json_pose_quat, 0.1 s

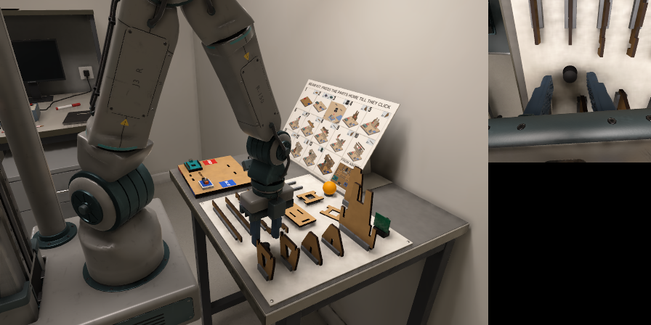R 352 -45 908, -1 1 -100, 99 12 0, 43. Base. Camera 63 -554 1370, 38 82 -43, 90 -43 -1
{"arm": {"position": [0.352, -0.045, 0.908], "rotation": [0.005, -0.663, -0.749, -0.001], "gripper": 0.043}, "base": [0.000, 0.000, 0.000]}

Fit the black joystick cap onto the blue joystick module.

{"arm": {"position": [0.352, -0.045, 0.904], "rotation": [0.001, -0.663, -0.749, -0.004], "gripper": 0.032}}
